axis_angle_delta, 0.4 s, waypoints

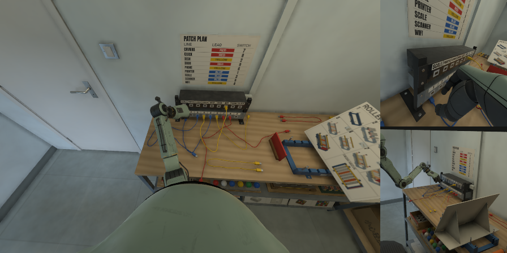R 732 91 114, 40 8 -91, 39 -91 9, 16, tips 20 31 149, 20 81 150, 8 53 90, -14 48 80. Base. Head 2 51. Camera 106 3 768, 63 3 -78, 4 -100 0

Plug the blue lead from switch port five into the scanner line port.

position: -0.2 0.2 -1.7; rotation: 0.23 -0.26 -0.94 24.7; gripper: 1.7; thumb: 0.0 0.0 0.0; index: 0.0 0.0 0.0; middle: 0.0 0.0 0.0; ring: 0.0 0.0 0.0
base: 0.0 0.0 0.0
